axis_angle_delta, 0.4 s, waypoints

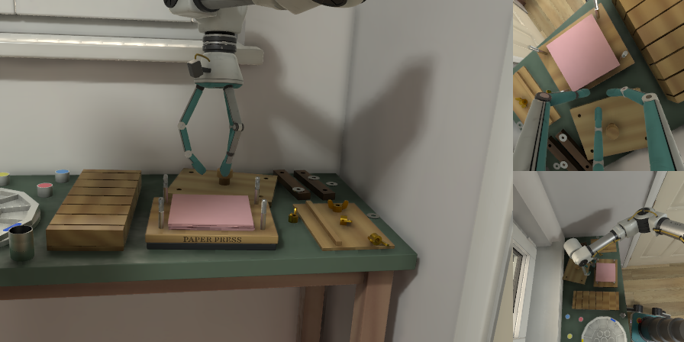R 524 -291 72, -21 -3 -98, 79 59 -18, 38, tips 0 -26 199, 22 13 198, -22 12 199. Base. Camera -451 -380 380, 95 2 -30, 4 -100 5

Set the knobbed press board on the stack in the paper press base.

position: 5.7 -0.5 -0.1; rotation: 0.15 -0.15 0.98 45.4; gripper: 4.2; thumb: 0.0 -0.2 0.1; index: 0.2 0.1 0.1; middle: -0.2 0.1 0.1
base: 0.0 0.0 0.0
